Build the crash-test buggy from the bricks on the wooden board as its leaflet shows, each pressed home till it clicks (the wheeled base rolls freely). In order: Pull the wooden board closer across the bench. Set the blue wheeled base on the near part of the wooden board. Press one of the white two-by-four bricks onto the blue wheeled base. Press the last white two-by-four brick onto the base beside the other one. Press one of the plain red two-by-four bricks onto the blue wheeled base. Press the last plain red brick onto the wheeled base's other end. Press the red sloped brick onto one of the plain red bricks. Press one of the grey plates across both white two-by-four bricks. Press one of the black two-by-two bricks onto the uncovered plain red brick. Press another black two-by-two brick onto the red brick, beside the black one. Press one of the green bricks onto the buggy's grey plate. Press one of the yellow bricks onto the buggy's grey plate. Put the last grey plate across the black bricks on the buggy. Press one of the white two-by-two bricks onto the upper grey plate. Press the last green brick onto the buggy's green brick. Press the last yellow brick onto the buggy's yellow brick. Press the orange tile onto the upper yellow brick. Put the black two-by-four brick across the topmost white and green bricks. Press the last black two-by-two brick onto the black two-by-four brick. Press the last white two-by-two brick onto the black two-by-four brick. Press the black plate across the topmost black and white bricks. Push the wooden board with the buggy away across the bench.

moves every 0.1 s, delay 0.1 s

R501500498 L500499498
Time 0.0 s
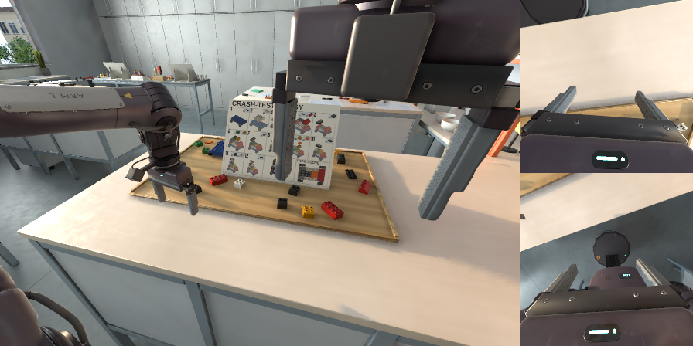C533 R519530284500600500589500455110e565490223 L442598358500600500411500545110e407516293 E527531

R501498498 L500498499
R501495498e499496503 L501494499e502495502
R500491499e498491503 L501490498e501490502
R500486498e498486503 L501486498e501486502
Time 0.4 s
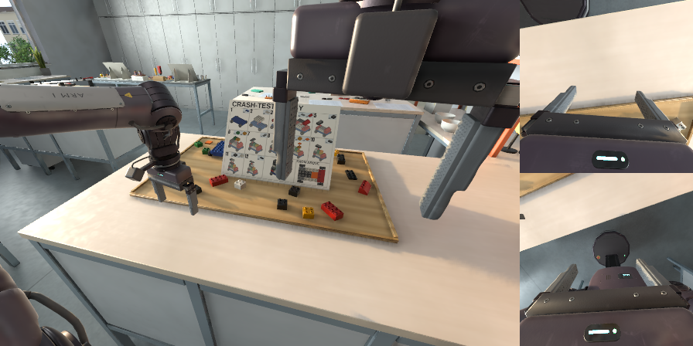C533 R519530284500600500589500455110e566491223 L442598358500600500411500545110e407516293 E527531

R500482498e499483502 L500482498e501483502
R501478498e501481502 L500477499e502480501
R501475498e503481503 L500474499e503478501
R501474498e503481503 L501473498e503477501
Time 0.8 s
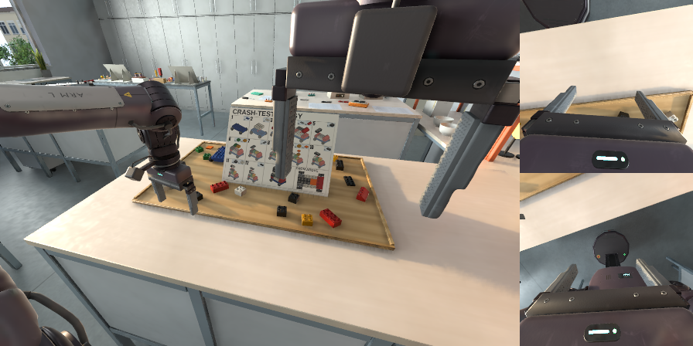C533 R519529284500600500589500455110e566491223 L442597358500600500411500545110e407517293 E527531

R501477498e500481503 L501477498e502479501
R500480498e499481503 L500479498e502480502
R500480499e499481503 L500480499e502480502
R500481499e499480503 L500480499e502480502
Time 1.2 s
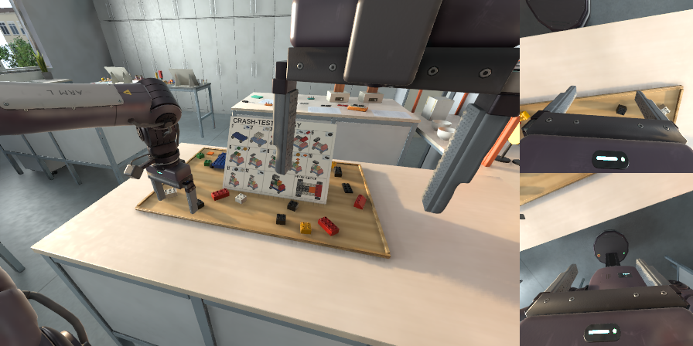C532 R519528284500600500589500455110e567491223 L442596358500600500411500545110e407516292 E527531

R501480498e499480502 L500479498e501480502
R501478498e500480502 L501478498e501479501
R501479498e499480502 L501479498e502479502
R501479498e500480503 L500478498e502480502
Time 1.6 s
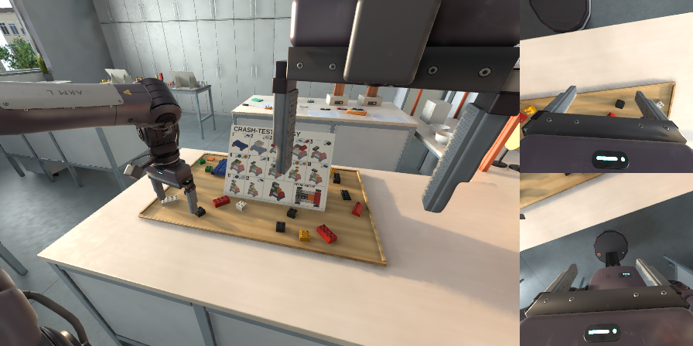C533 R519528284500600500589500455110e567491223 L442597358500600500411500545110e407516292 E527531

R500480498e499480503 L500479498e501480502
R500479498e499480503 L501478499e502479502
R501480498e499480502 L501479499e502480502
R501479498e500481502 L500479498e502480502
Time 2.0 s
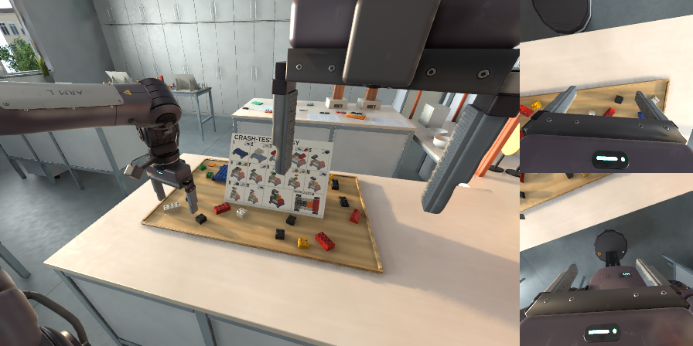C533 R519529284500600500589500455110e567491223 L442596358500600500411500545110e407516292 E527531

R501480498e500481503 L500480498e501480502
R501480498e499480503 L501479498e502480502
R501480498e499480503 L501479498e502480502
R500478498e500481503 L500478498e502479502
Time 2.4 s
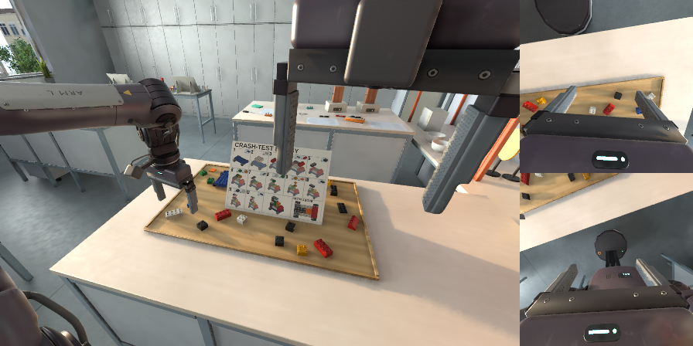C532 R519529284500600500589500455110e567491223 L442597358500600500411500545110e407516292 E527531

R500479498e499481503 L500479498e502480502
R501480498e499481502 L500479498e502480502
R501481497e499481503 L501480498e502480502
R501480497e500481503 L501479498e502480502
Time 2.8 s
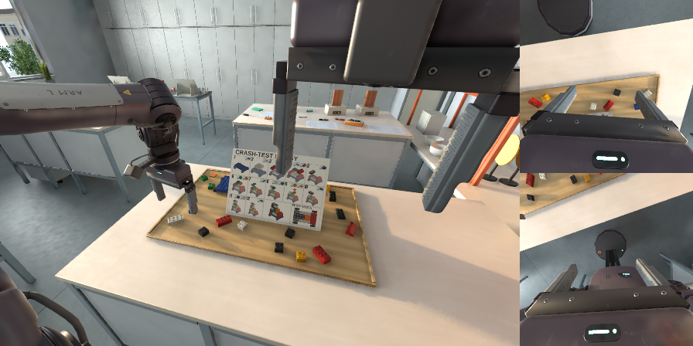C533 R519528284500600500589500455110e567491223 L442597358500600500411500545110e407516292 E527531

R501480498e499481503 L500480498e502480502
R500482498e498480503 L500481499e501481503
R500485498e495479503 L501484499e501482504
R500489498e496485502 L500489498e501487503
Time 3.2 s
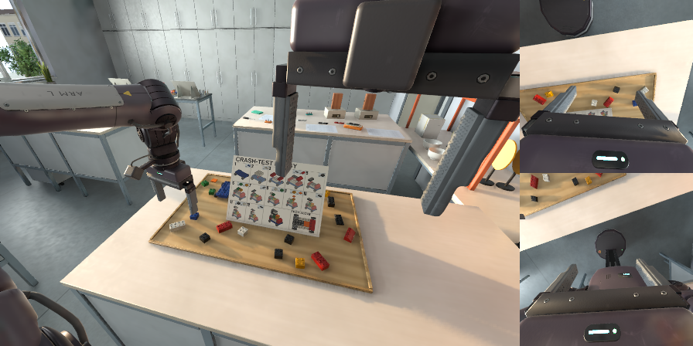C532 R519529284500600500589500455110e566491223 L442597358500600500411500545110e407516292 E527531

R501494498e498493503 L500494498e501493502
Re500500503
hold
R501499498
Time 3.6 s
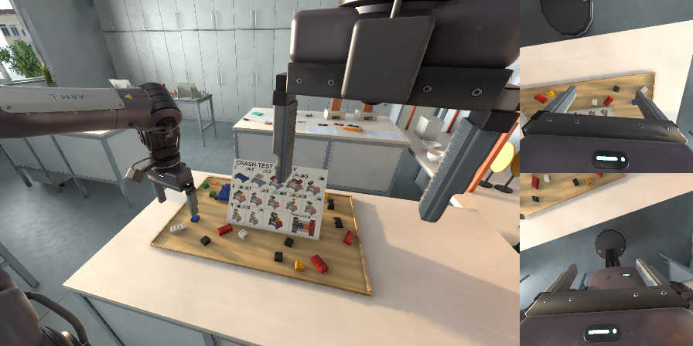C532 R519531284500600500589500455110e566490223 L442599358500600500411500545110e407516293 E527531

hold
hold
hold
R500500498499502501500
R499500498498505503500
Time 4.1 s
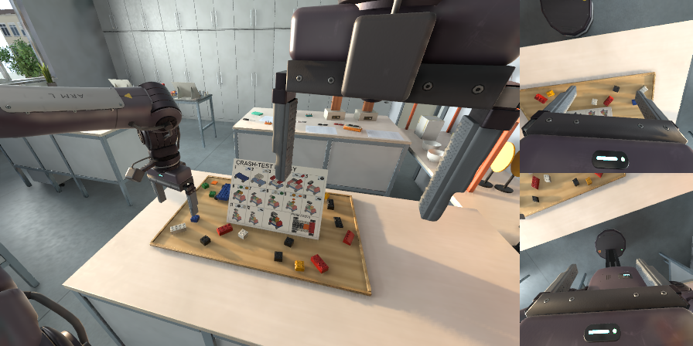C532 R519530284500600500589500455110e566490223 L442598358500600500411500545110e407516293 E527531

R497501498496509505500
R496501498494514507500
R495501499492518508500
R493501501491522510500
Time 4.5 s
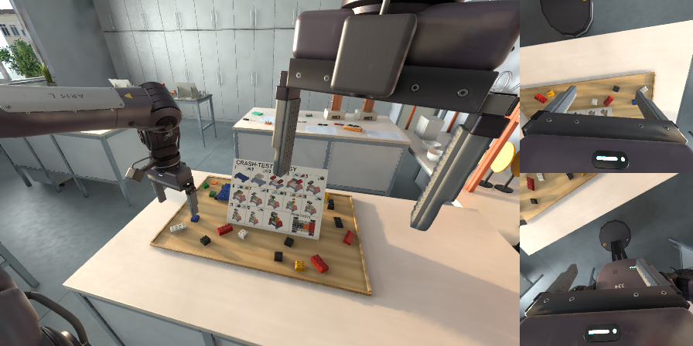C533 R517531284491599493580503440110e568491224 L442598358500600500411500545110e407516293 E527531

R491501504489526512500
R491500508486529513500
R492499512484532513500
R493500518483536513500e518510508
